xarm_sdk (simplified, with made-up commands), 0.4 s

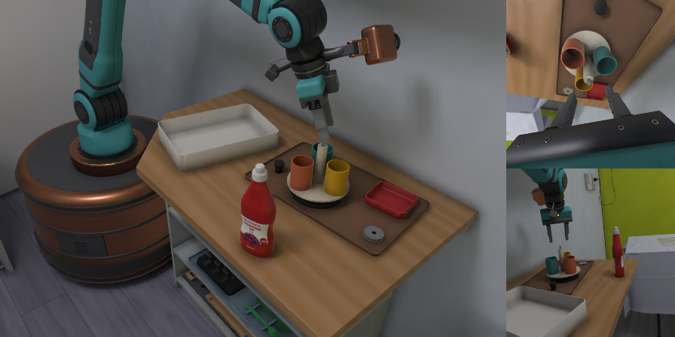R 870 168 855, 28 20 -94, -57 82 0, 53. Camera 1363 -460 1287, -62 54 -57, 65 76 2
arm.set_servo_cartesian([869.5, 168.3, 855.0, -180.0, 20.2, -145.0])
arm.set_gripper_position(408)

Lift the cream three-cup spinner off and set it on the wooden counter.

arm.set_servo_cartesian([869.4, 168.9, 838.4, -180.0, 20.2, -145.0])
arm.set_gripper_position(370)
